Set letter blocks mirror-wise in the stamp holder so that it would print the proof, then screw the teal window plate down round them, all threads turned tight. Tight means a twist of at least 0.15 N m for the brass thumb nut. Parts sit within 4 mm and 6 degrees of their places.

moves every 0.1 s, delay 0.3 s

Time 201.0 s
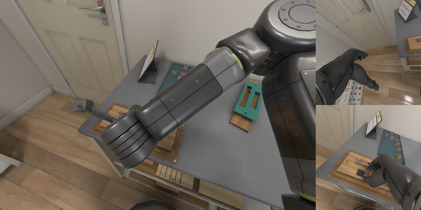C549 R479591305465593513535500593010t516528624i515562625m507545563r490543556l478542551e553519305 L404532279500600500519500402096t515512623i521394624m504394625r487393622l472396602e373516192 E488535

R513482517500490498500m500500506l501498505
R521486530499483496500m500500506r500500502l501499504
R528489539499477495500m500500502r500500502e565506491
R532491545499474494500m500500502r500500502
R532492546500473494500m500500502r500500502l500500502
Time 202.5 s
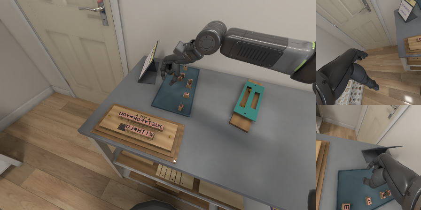C549 R516580357490599491434500575017t515524624i516569625m507543574r490540566l478539560e599531296 L404532279500600500519500402096t515512623i521394624m504394625r487393622l472396602e373516192 E488535

R526507535505478497500
R520509527505483498500
R514512517504489499500
R508514509502494499500
R504509503501497499500
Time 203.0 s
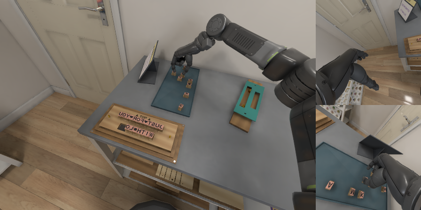C549 R531583378499600497408500540017t515524624i516569625m507543574r490540566l478539560e590541303 L404532279500600500519500402096t515512623i521394624m504394625r487393622l472396602e373516192 E488535

hold
hold
R500499499
hold
hold
hold
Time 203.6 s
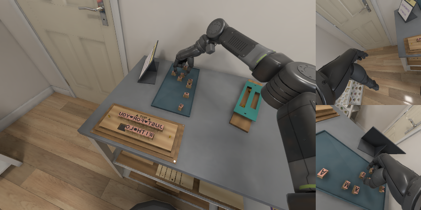C549 R534588382500600500405500531017t515524624i516569625m507543574r490540566l478539560e584545306 L404532279500600500519500402096t515512623i521394624m504394625r487393622l472396602e373516192 E488535

R501505499500502500500
R502510499500503500500e504502499
R502513499e503503499
R501510499
R500507499
R500504499
hold
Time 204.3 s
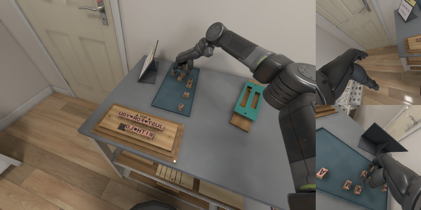C549 R534591382500600500406500534017t515524624i516569625m507543574r490540566l478539560e586546305 L404532279500600500519500402096t515512623i521394624m504394625r487393622l472396602e373516192 E488535

hold
hold
R501499499t500504500i500495500
R501500499
Ri500495500
Rt500503500i500495500
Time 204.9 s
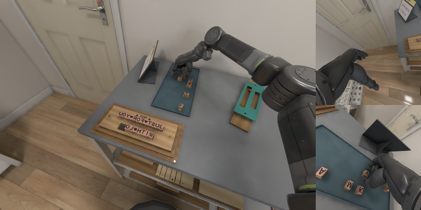C549 R534594382500600500406500534017t515524624i516569625m507543574r490540566l478539560e586547305 L404532279500600500519500402096t515512623i521394624m504394625r487393622l472396602e373516192 E488535

Rt500503500
hold
Rt499501500i500497499
R501497500t500506498i501492497m500500499r500500499l500500498
R500488499t501511497i502487496m500500497r500500497l501500497
R500477498t501514496i502487496
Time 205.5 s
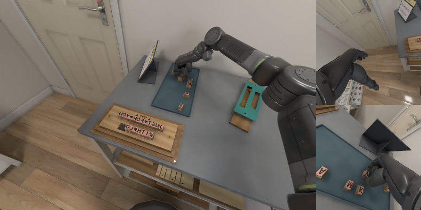C549 R534594382500600500406500534008t516529624i516562626m507543574r490540566l478539560e586547305 L404532279500600500519500402096t515512623i521394624m504394625r487393622l472396602e373516192 E488535

R498468496500499500500m500500497r500500497l501501497
R495464491500496500500t501514496i502487496m500500497r500500497
R485465480500488500500m500500497l500500498
R476470468500481500500m500500497r500500497l500500498e498486499
R470477459500477500500e499488499
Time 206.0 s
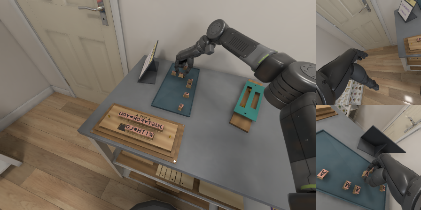C549 R534588382500600500406500534007t515530624i516560625m507544571r490540563l479539557e586544305 L404532279500600500519500402096t515512623i521394624m504394625r487393622l472396602e373516192 E488535

R467481455500474500500t502514496m500500497r500501497l500501498e497493500
R466487454499473500500e493496501
R465490453499473500500m500500497r500501498l500501498e489497504
R465492453499473500500e487499504
R465495453499472500500e483500505
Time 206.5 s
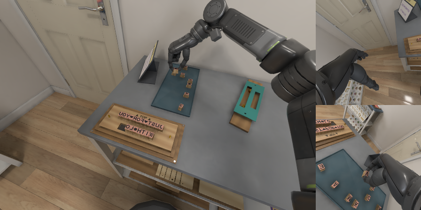C549 R521572366500600501400500501006t515530624i516560625m507544567r490540559l478540553e585538304 L404532279500600500519500402096t515512623i521394624m504394625r487393622l472396602e373516192 E488535

R465497453499472501500m500501499r500501499l500501499e480499506
R465498452499473501500
R465500452500473500500
R465502453500473500500r500502499
R466505454499473500500e466502506
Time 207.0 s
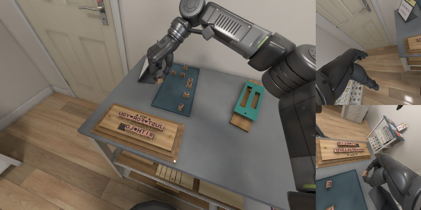C549 R502569342500600500411500454007t515530624i516560625m507544564r490541557l478542551e578536307 L404532279500600500519500402096t515512623i521394624m504394625r487393622l472396602e373516192 E488535

R466508454499473500500e463502505
R469512457500475500500e463504504
R473516462500478500500e466510503
R481522473500484501500e476512502
R489526483500491501500e485513502
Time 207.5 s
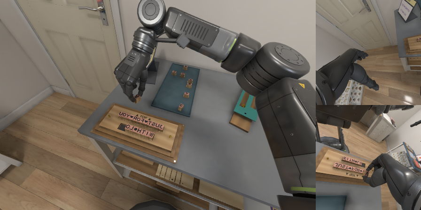C549 R486571321500600500440500420007t515530624i516560625m507545563r490543556l478542551e563537310 L404532279500600500519500402096t515512623i521394624m504394625r487393622l472396602e373516192 E488535

R496527493499496500500e494514501
R500523497
R501514499
hold
R501499500501500501500
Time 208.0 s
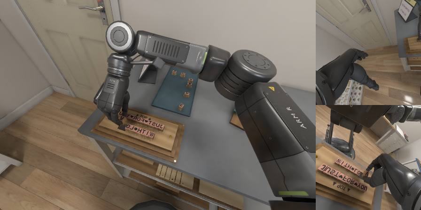C549 R475582306500600500466500406007t515530624i516560625m507545563r490543556l478542551e553543311 L404532279500600500519500402096t515512623i521394624m504394625r487393622l472396602e374516192 E488535

hold
hold
hold
R502500499
R503501498500501500500
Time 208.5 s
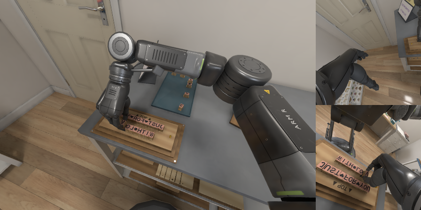C549 R474587306500600500467500406007t515530624i516560625m507545563r490543556l478542551e553545311 L404532279500600500519500402096t515512623i521394624m504394625r487393622l472396602e373516192 E488535

R503503497
R503503498
R502503499
R501503499
R501504499
R501504499
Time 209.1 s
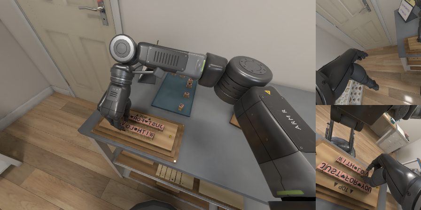C549 R475588306500600500466500406007t515530624i516560625m507545563r490543556l478542551e554546311 L404532279500600500519500402096t515512623i521394624m504394625r487393622l472396602e373516192 E488535

hold
hold
hold
R501500500t501507498i501494498
Rt500501500i500499500
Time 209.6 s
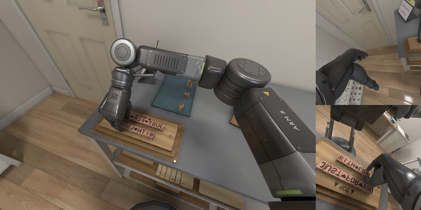C549 R475590306500600500466500406007t515530624i516560625m507545563r490543556l478542551e554547311 L404532279500600500519500402096t515512623i521394624m504394625r487393622l472396602e373516192 E488535

R501500499t500499500i500501500
R501500499t500498500i500501500
Rt500498500i500502500
R501498499t500497500i500503500
R501488499t500496500i500506500m500500502r500498504l501498502
R503479500t500497500m499499507l500499502
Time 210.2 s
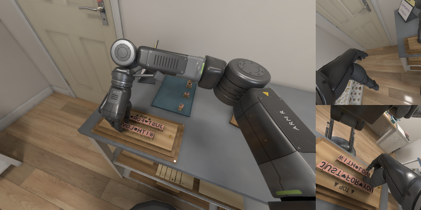C549 R475591306500600500466500406010t515528624i515562626m507545563r490543556l478542551e554547311 L404532279500600500519500402096t515512623i521394624m504394625r487393622l472396602e373516192 E488535

R512476505500502500500t500499500m499500505r500498507l500499504e509486499
R525478512500503500500m499501505r500500504l500499503e521488499
R542483520500505500500m500501503r500500504l501497504e535493498
R555488528500507500500m500500502l501498503e546497495
R562493531500508500500m500500502r500500502l501499503e549500492
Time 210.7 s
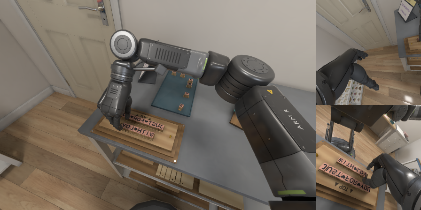C549 R477585306500600500465500406016t515525624i515568626m506544568r490541560l478541553e556544311 L404532279500600500519500402096t515512623i521394624m504394625r487393622l472396602e374516192 E488535

R564497532500508500500m500500502r500500502e547502490
R562501531500507500500e541503489
R560504531500507499500r500499501l500501501e536505488
R553508527500506499500m500499501e527506490
R542512520500505499500e520507492
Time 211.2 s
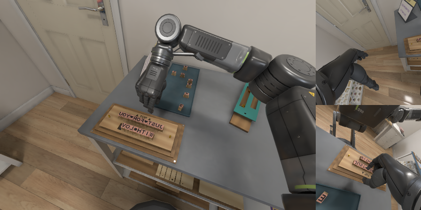C549 R504579320499600500454500411017t515525624i516569626m506545572r490541565l479538558e578543308 L404532279500600500519500402096t515512623i521394624m504394625r487393622l472396602e373516192 E488535

R526516513500503499500m500499501e512507495
R513517506500502500500m500500501
R504511502
hold
hold
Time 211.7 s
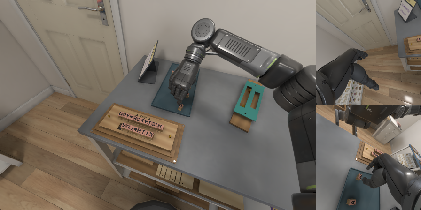C549 R527585332500600500445500416016t515525624i516569626m506544574r490540566l479539559e592546303 L404532279500600500519500402096t515512623i521394624m504394625r487393622l472396602e373516192 E488535

hold
hold
R501505499
R501510499
R501513499
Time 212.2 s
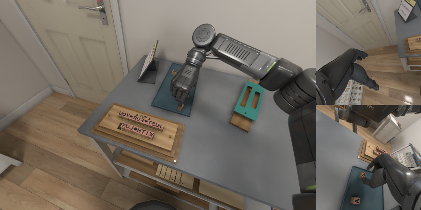C549 R528587333500600500445500417016t515525624i516569626m506544574r490540566l479539559e593547302 L404532279500600500519500402096t515512623i521394624m504394625r487393622l472396602e373516192 E488535

R500511499
R500508499
R501504499
hold
R501500499
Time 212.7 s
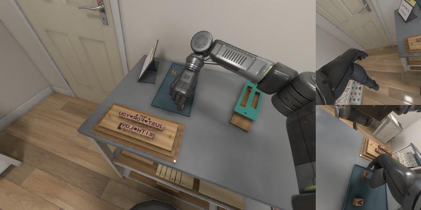C549 R528592333500600500445500417016t515525624i516569626m506544574r490540566l479539559e593549302 L404532279500600500519500402096t515512623i521394624m504394625r487393622l472396602e373516192 E488535

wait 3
Rt500504500i500494499
R501500500
Rt500504500i500495500
R500500499t500503500i500497500
Rt500503500i500497500
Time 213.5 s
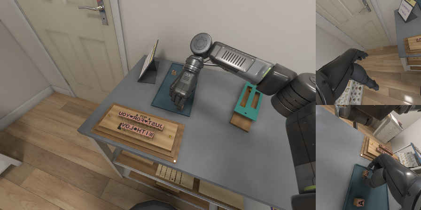C549 R529594333500600500445500417013t515527624i516566625m506544574r490540566l479539559e593550302 L404532279500600500519500402096t515512623i521394624m504394625r487393622l472396602e373516192 E488535

Rt500504500
Rt500503499i500496499
R501497499t500508497i501491497m500500497r500500497l500500498
R501489499t501513496i502486495
R500481499500501500500m500500497r500500497l501500497
R497478497500506500500m500500497r500500497
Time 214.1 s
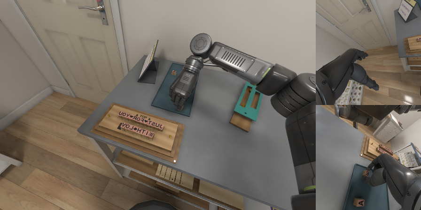C549 R528594333500600500445500417008t515530624i516563625m506544574r490540566l479539559e593550302 L404532279500600500519500402096t515512623i521394624m504394625r487393622l472396602e373516192 E488535

R492479495500512500500m500500497l501501498e504489497
R485482492500522500500m500500497r500500497l500500498e510489494
R479485490500531500500m500500497l500500498e515491491
R475488488500538500500m500500497r499500497l500500498e518493489
R473489487500541501500e519491487
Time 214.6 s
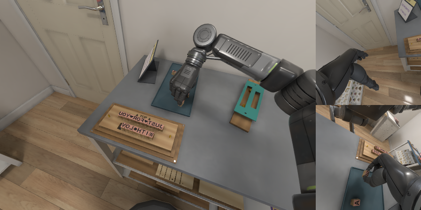C549 R527586332500600500438500422006t515531624i516561625m506544569r491540561l479540556e594547301 L404532279500600500519500402096t515512623i521394624m504394625r487393622l472396602e373516192 E488535

R472492486500542501500m500500497r500501498l500501498
R472493486501542501500
R472494486501541501500
R473495487500539501500m500501498r499501499l500501499e498478497
R474496487500538501500e490472500
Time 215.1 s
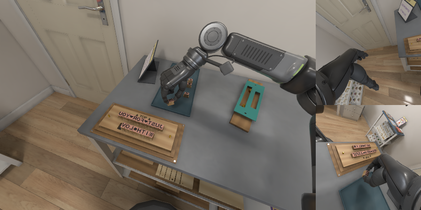C549 R514581326501600500403501475006t515531624i516561625m507544565r490540558l479540553e602542296 L404532279500600500519500402096t515512623i521394624m504394625r487393622l472396602e373516192 E488535

R474497487501538501500e483473504
R475498487501537501500r500502499e474474508
R475498487500538501500e463474511
R474497487500539500500e453473513
R472499486500541500500e442473513
